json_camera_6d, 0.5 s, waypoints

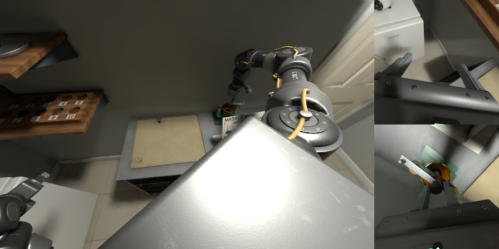R 308 -168 869, 0 60 80, -64 62 -46, 32. L -547 226 423, -61 10 79, 54 -68 50, 110. Base. Head -41 54. Camera 812, 0 -59 -81
{"right": {"position": [0.308, -0.168, 0.869], "rotation": [0.767, 0.514, -0.385, -0.642, 0.616, -0.456], "gripper": 0.032}, "left": {"position": [-0.547, 0.226, 0.423], "rotation": [-0.585, -0.727, -0.359, 0.536, -0.679, 0.502], "gripper": 0.110}, "base": [0.000, 0.000, 0.000], "head": [-0.708, 0.939]}

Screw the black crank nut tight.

{"right": {"position": [0.308, -0.178, 0.855], "rotation": [0.767, 0.514, -0.385, -0.642, 0.616, -0.456], "gripper": 0.032}, "left": {"position": [-0.547, 0.226, 0.423], "rotation": [-0.585, -0.727, -0.359, 0.536, -0.679, 0.502], "gripper": 0.110}, "base": [0.000, 0.000, 0.000], "head": [-0.707, 0.938]}
